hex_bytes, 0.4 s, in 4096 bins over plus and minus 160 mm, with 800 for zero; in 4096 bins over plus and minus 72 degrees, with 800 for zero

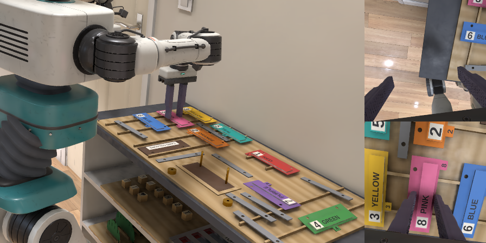R 33 564 1563, 0 100 0, -81 0 -59, 36. L -233 446 1586, 0 100 0, 79 0 -61, 128. Base. Camera 1399, 4 35 94, 99 -11 0

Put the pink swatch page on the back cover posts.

8027FF81C800800800B7C800800800800800800000800800800
